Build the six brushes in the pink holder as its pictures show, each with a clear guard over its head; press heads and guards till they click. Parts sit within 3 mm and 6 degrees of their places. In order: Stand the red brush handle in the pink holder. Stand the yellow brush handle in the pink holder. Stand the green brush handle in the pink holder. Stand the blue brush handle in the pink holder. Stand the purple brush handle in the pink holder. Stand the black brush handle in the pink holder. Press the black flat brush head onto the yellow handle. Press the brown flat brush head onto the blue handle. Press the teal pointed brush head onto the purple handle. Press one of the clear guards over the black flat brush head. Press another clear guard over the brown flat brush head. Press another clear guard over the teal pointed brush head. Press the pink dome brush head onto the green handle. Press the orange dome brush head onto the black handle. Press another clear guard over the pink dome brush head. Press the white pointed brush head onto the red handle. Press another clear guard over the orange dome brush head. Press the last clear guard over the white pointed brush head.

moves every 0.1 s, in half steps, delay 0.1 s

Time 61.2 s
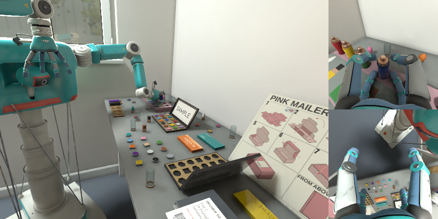C520 R395523417500600501563499578126t500427623i572500623m500572623r428500623e361480353 L500584567557530577570434473048t500531623i530500623m500469623r468500623e448502552

L498496500t500501500
hold
L498492502
L500474502
L497454496
L487440484495502507500
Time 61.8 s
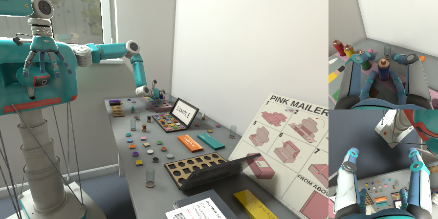C520 R395523417500600501563499578126t500427623i572500623m500572623r428500623e361480353 L500580567557530577570434473051t500532623i531500623m500468623r468500623e447501553

L472440469491504514500
L452458440484506521500
L433478419477508531500
L420490422473510538500
L411494440470510543500
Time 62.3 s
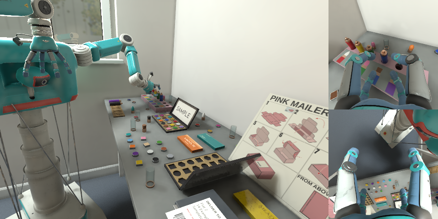C520 R395523417500600501563499578126t500427623i572500623m500572623r428500623e361480353 L487570552553551568581446478051t500532623i531500623m500468623r468500623e436491561

L404498470468510545500e419478544
L406502498468510545500
L404504521466510545500
L405504535466512545500
L406506539468512545500
